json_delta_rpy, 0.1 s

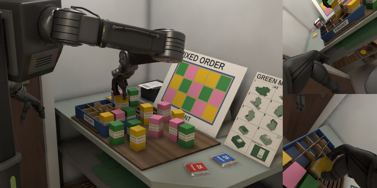R 470 -117 132, 7 -11 -99, 41 91 -7, 37, tips 13 12 105, 20 61 105, 5 61 105, -8 34 50, -18 34 45. L 240 156 53, -8 0 -100, -98 21 8, 81, tips 13 10 103, 18 -89 104, 3 -90 105, -11 -90 102, -24 -88 86. Base. Camera -823 -977 678, 81 48 -33, 51 -86 0

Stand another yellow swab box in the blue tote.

{"right": {"position": {"x": -0.6, "y": 0.0, "z": -7.9}, "grip": 0.28}}
